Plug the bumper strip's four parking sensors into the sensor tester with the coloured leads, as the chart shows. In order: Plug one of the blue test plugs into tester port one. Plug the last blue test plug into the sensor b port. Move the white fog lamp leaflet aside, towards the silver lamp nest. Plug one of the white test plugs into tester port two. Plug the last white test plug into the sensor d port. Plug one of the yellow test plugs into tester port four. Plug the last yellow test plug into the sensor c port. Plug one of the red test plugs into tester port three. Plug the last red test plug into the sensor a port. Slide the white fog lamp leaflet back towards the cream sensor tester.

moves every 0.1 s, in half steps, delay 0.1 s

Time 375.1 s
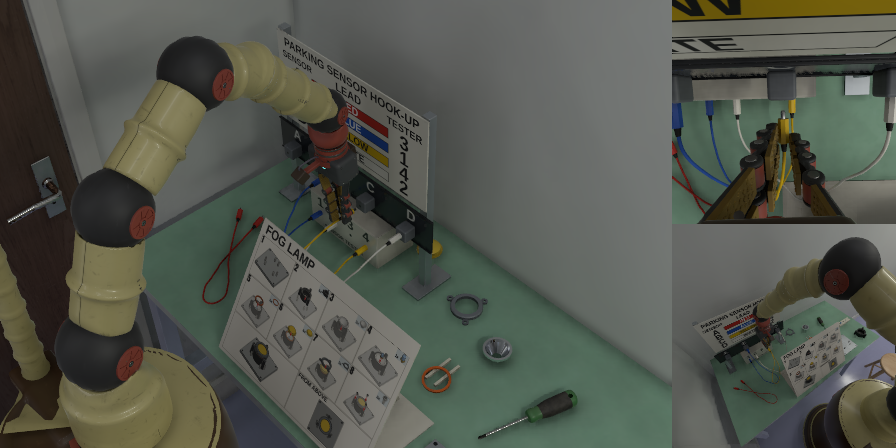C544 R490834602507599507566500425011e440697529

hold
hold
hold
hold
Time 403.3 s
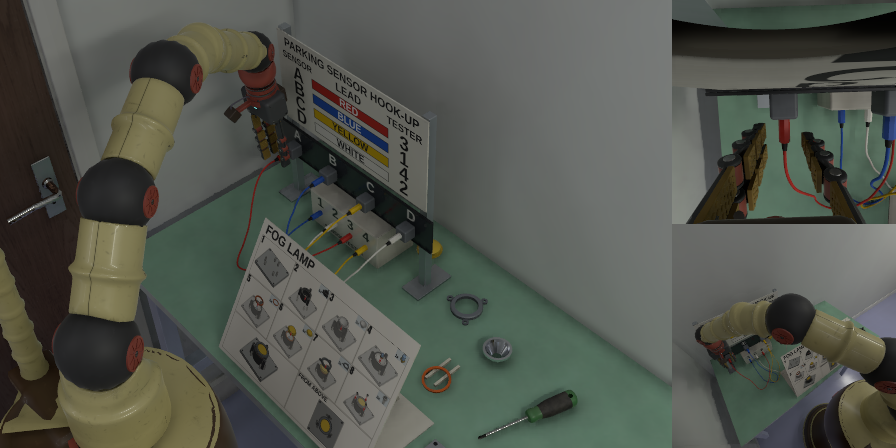C544 R455833651508599507565500424041e424715556

R487460485
R478430478504500496500
R468406470509500493500
R470386470509498491500
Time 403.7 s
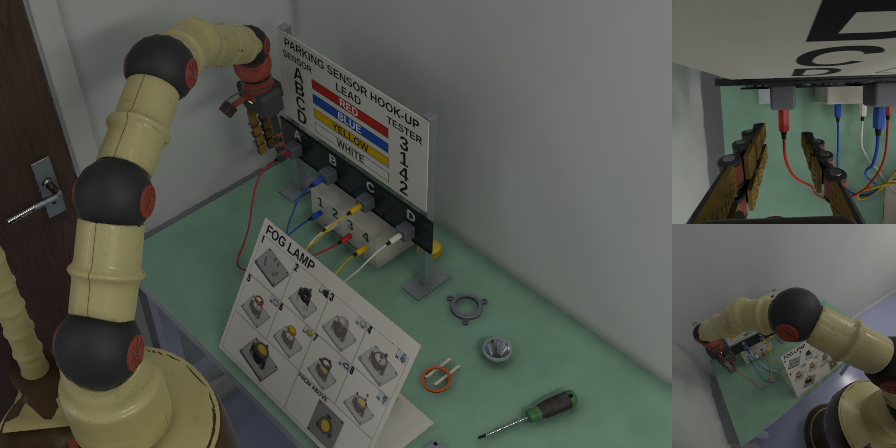C544 R452824648510599509565500424041e420705548

R486376475502496494500
R509386463496488500500
R529408436490474505500
R541434405485462509500
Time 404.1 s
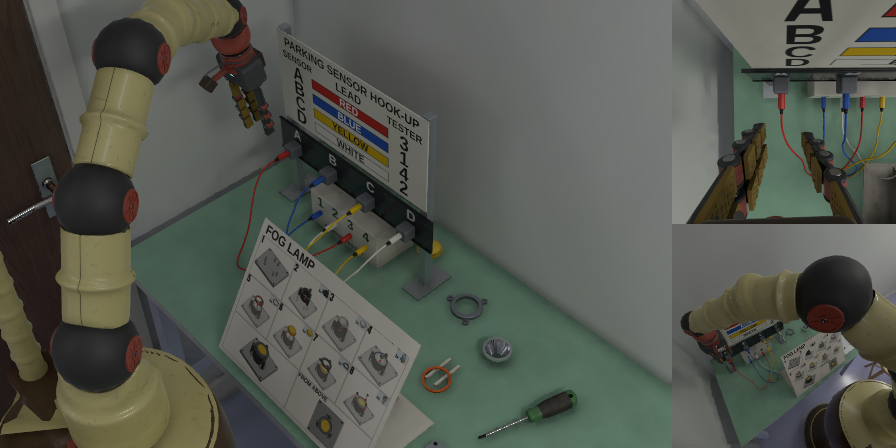C544 R450800641513599511570499429041e418691536

R547454387483456509500
R547466379483452509500
R545474377485452511500
R547478379485452513500
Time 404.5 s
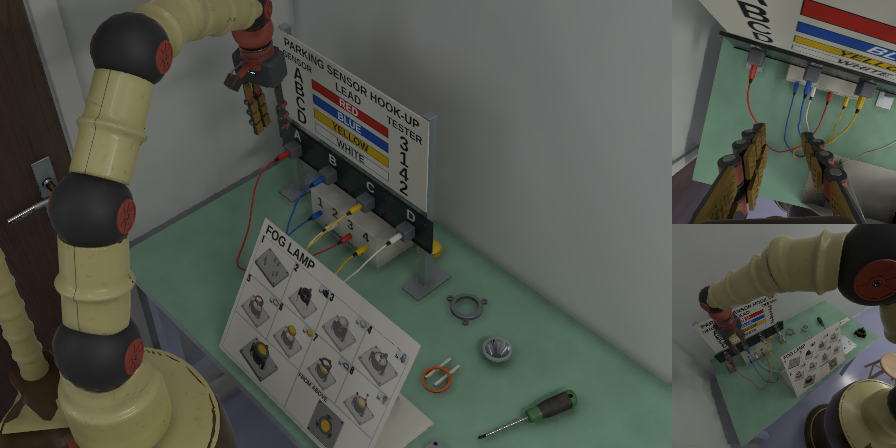C544 R460791618504600504590498456041e422682522

R549480379487450513500
R549484379487450515500
R550486375489450515500
R550492375491450515500
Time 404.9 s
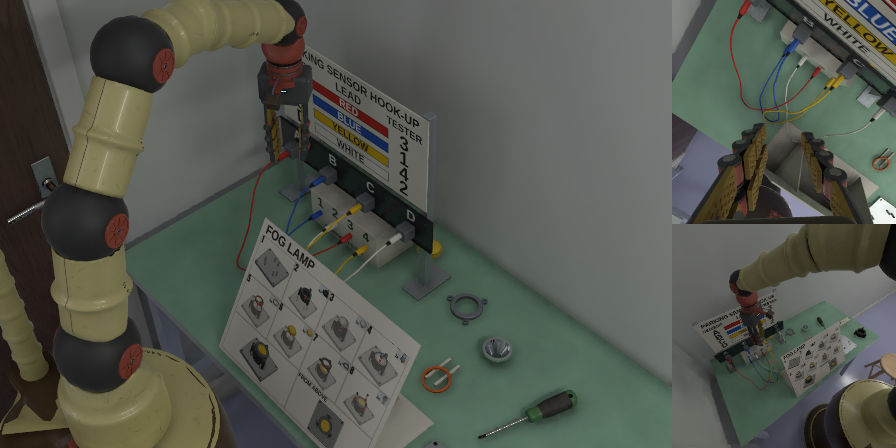C544 R468788596495600497599504485041e425678513

R549496377491450515500
R549500377493450517500
R549502377493452519500
R550506375494452522500
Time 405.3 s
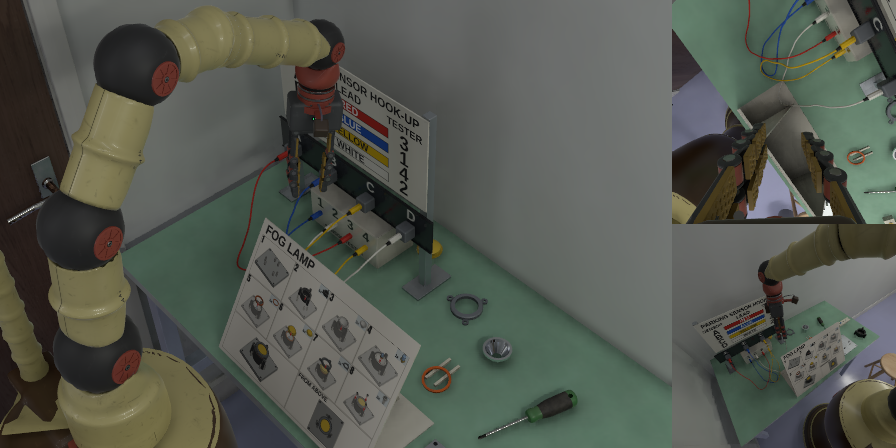C544 R478788571486598489596516521041e428676503

R549512377494452522500
R545524387492456525500
R538544401490462529500
R528556428488472529500
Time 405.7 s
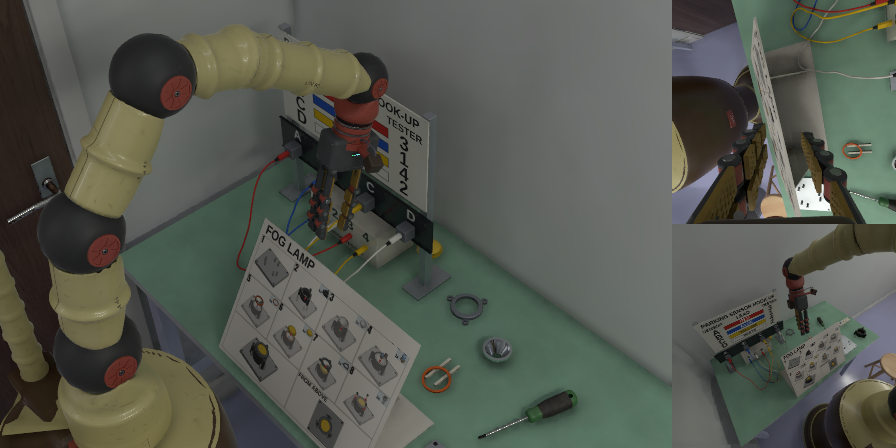C544 R487790546475595480580532550041e435676498

R515554463486486521500
R503538486489494511500
R496516494
hold
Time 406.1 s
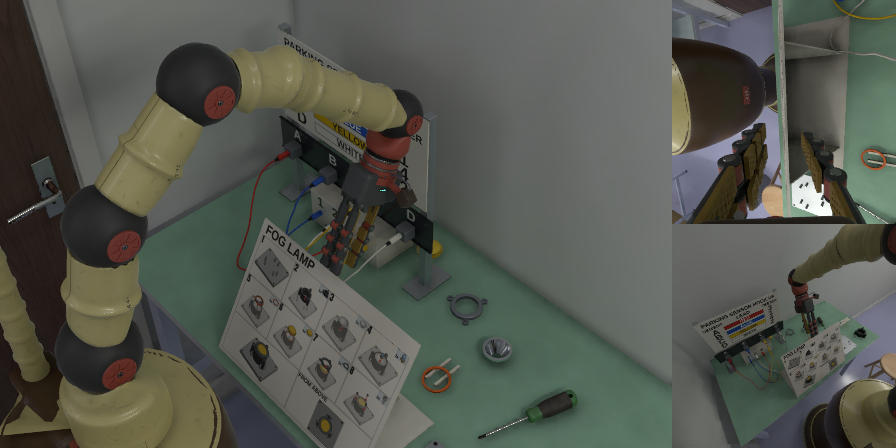C544 R491802537463588469567548557041e446684504

R498496496500500500500
hold
hold
hold
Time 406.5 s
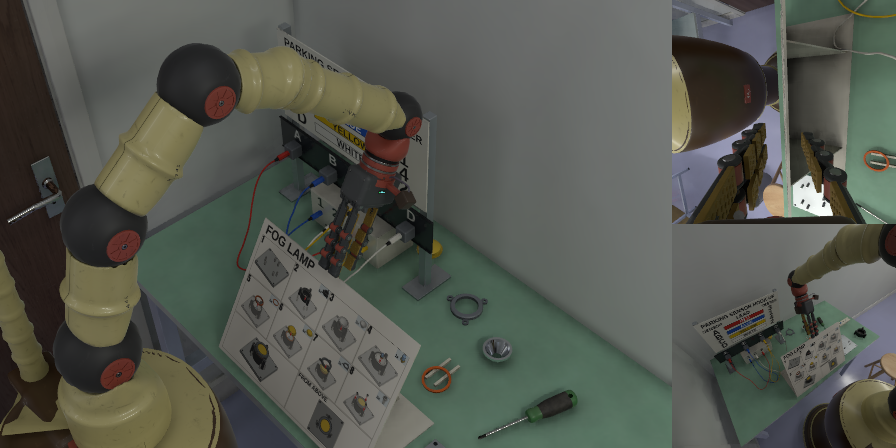C544 R491801537463588469567548557041e447684504

R494510494
R489522487
R485530485
R487530485
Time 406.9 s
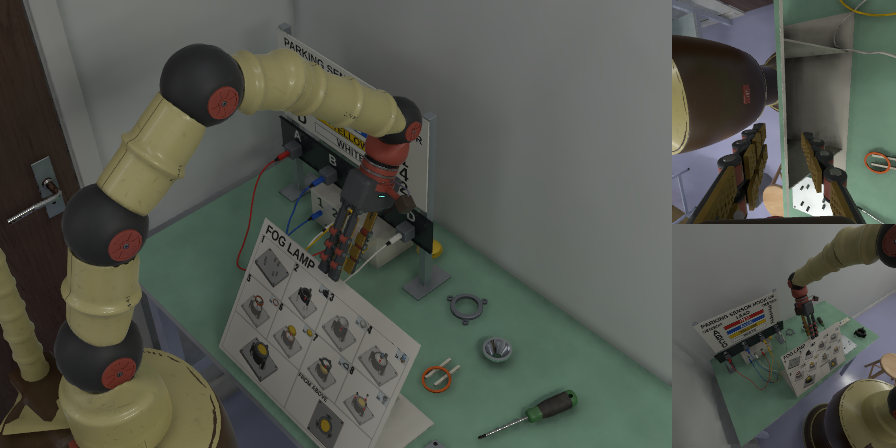C544 R490805535463587468567549557041e447685504

R485532485500500502500
R485532485
R487528487
R489520489
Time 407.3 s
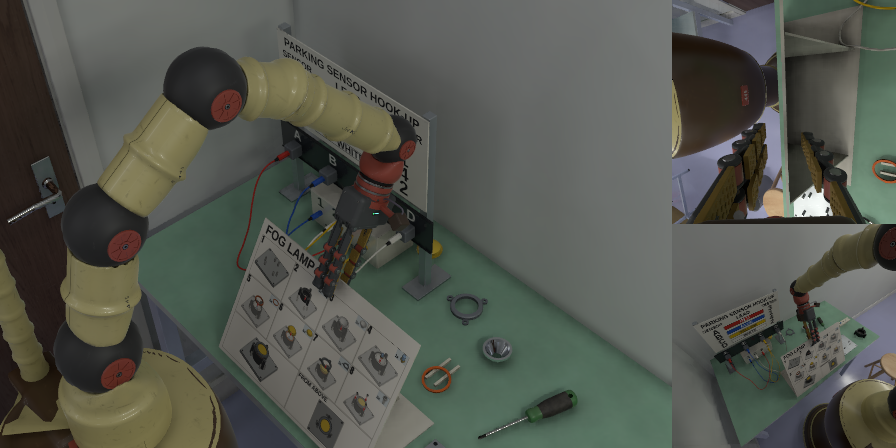C544 R487812533462587468566549557041e448686505

R493510491
hold
hold
hold
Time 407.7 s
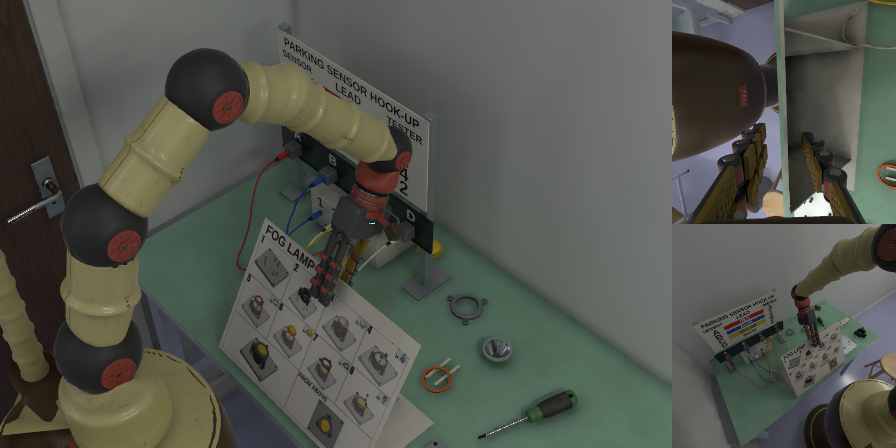C544 R486815532462587468566549557041e448687505

R500498498500500500460
hold
hold
R498496498
hold
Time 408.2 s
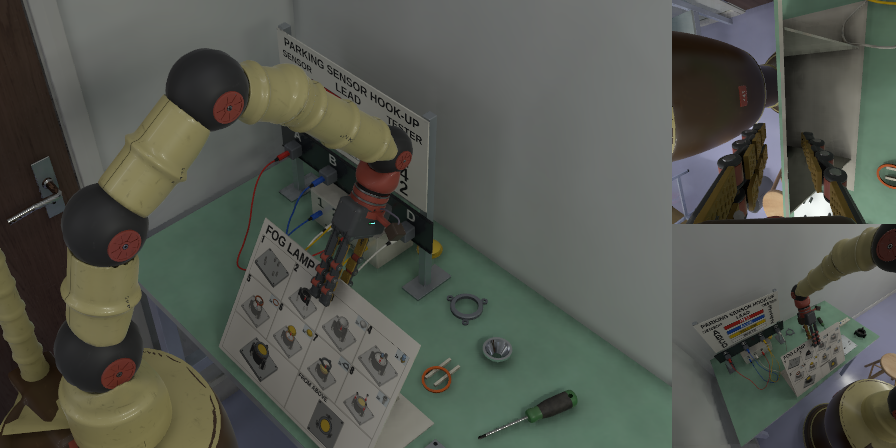C544 R486815532462587468566549557040e449687505

hold
hold
hold
hold
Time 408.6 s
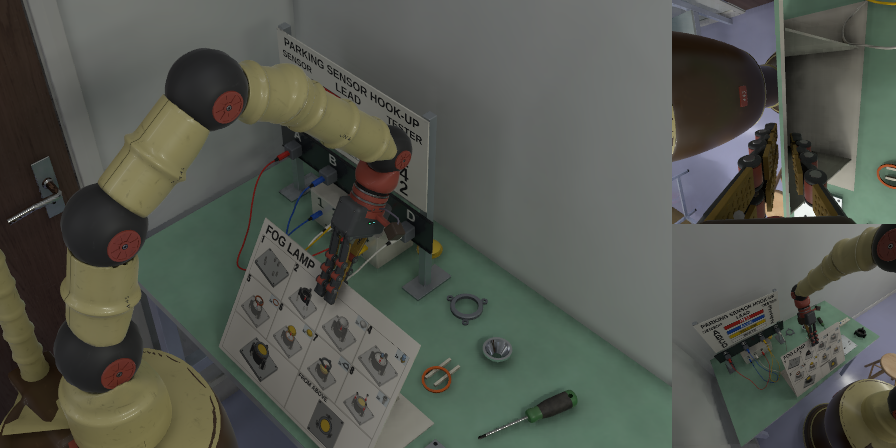C544 R486815532462587468566549557005e448687505

hold
hold
hold
hold
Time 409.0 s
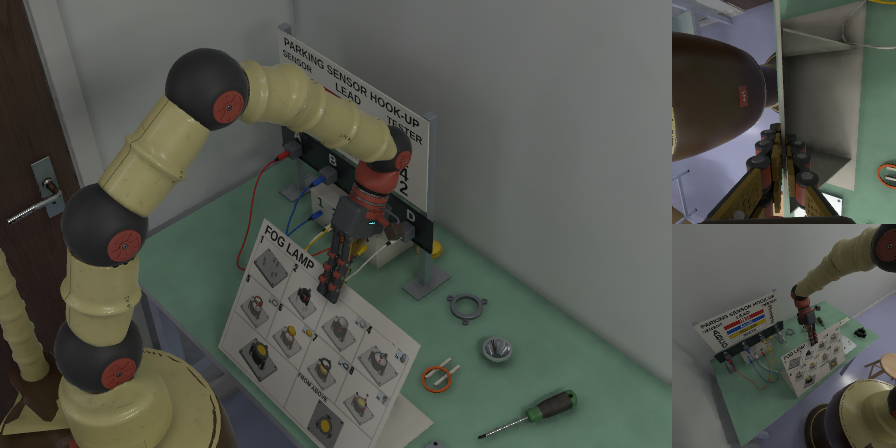C544 R486815532462587468566549556003e448687505

hold
R500496498500500500500
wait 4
R498494496
hold
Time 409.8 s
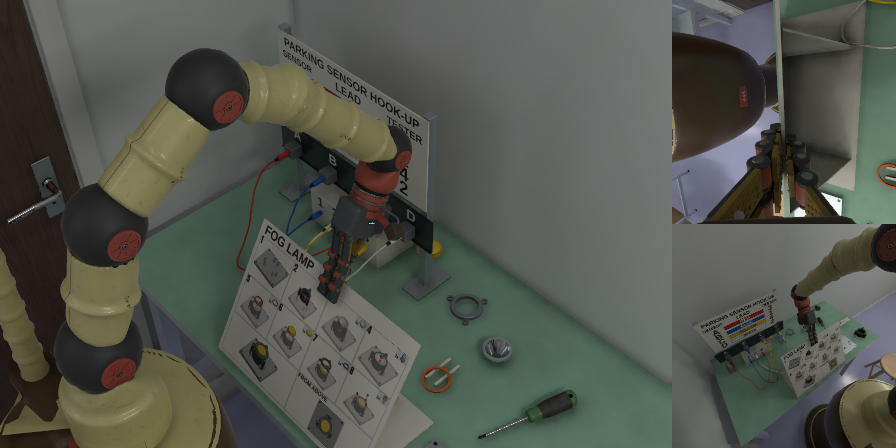C544 R486815532462587468566549556002e448687505

hold
hold
R489496513
R476496528500502500500
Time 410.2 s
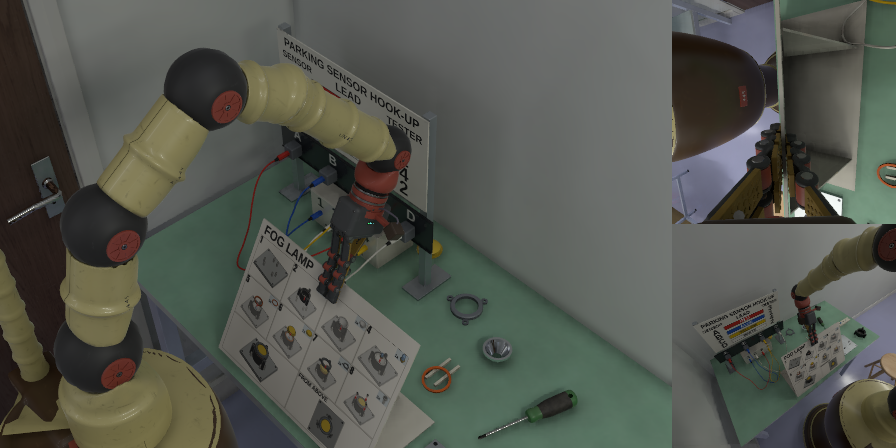C544 R486815532463587468566549556002e448687505

R465496543
R458496549500504500500
R458496553
R458496553
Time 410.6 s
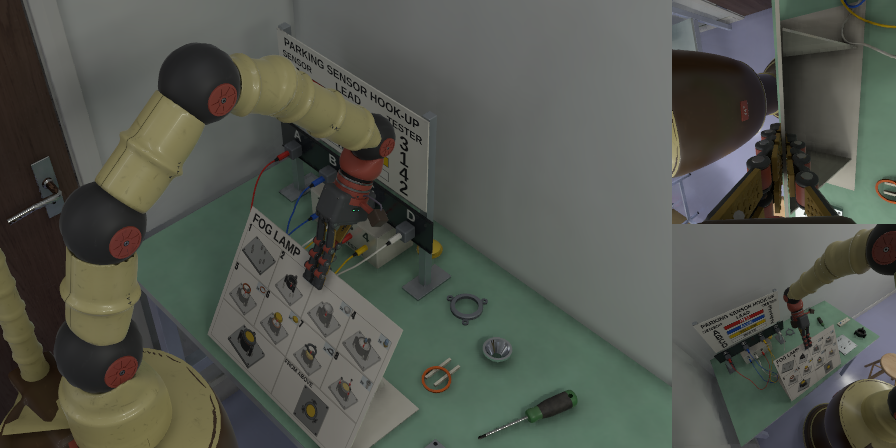C544 R477815543462587468567549555002e445687510

R460496553502502500500
R464496553
R474496558502498500500
R483496561502496500500
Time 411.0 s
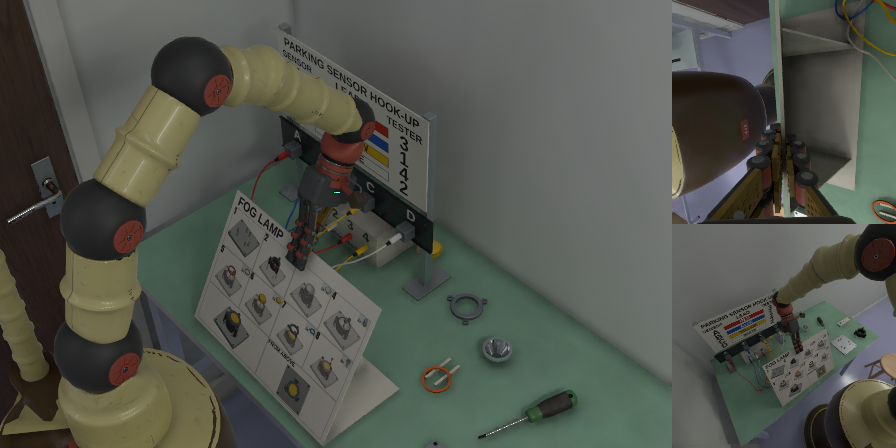C544 R470815556463587468567549556002e442689516

R502498554502496500500
R521498546504498498500
R529496536504500496500
R530496530504500494500
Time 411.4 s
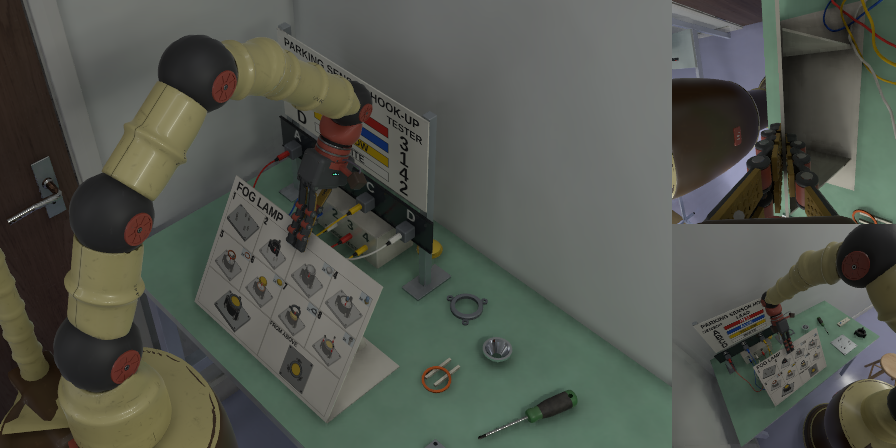C544 R472815566463587468566549557002e443692521

R530496526504500494500
R530496524506500494500
R530498524
R530498524507500492500
